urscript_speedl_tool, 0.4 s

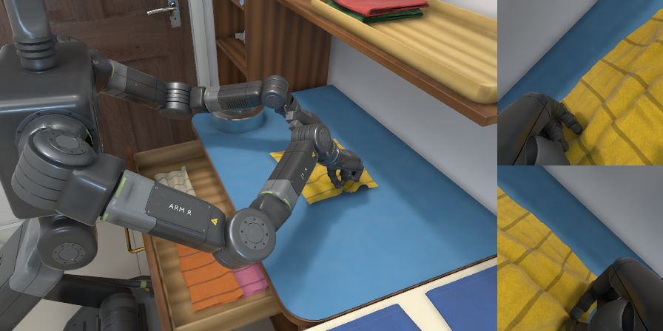R 227 682 801, 7 100 3, 90 -8 44, 0, tips 15 37 124, 17 51 124, 7 45 63, -11 43 56, -22 42 51. L 165 696 992, 1 100 0, -98 1 -19, 41, tips 15 -6 124, 15 -80 125, 7 -44 74, -10 -40 66, -22 -39 59. Base. Camera 1470, -2 61 79, 100 3 0

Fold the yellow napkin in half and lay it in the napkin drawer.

speedl(in_tool([0.000, 0.000, 0.000, 0.00, 0.00, 0.00]), a=5) # right
rq_move(255) # right
set_thumb([0.000, 0.000, 0.000]) # right
set_index([0.000, 0.000, 0.000]) # right
set_middle([0.000, 0.000, 0.000]) # right
set_ring([0.000, 0.000, 0.000]) # right
set_little([0.000, 0.000, 0.000]) # right
speedl(in_tool([-0.001, -0.014, -0.001, 0.03, 0.01, 0.00]), a=5) # left
rq_move(165) # left
set_thumb([-0.001, 0.026, 0.000]) # left
set_index([0.000, 0.036, 0.000]) # left
set_middle([0.000, 0.000, 0.000]) # left
set_ring([0.000, 0.000, 0.000]) # left
set_little([0.000, 0.000, 0.000]) # left
set_base([0.000, 0.000, 0.000])
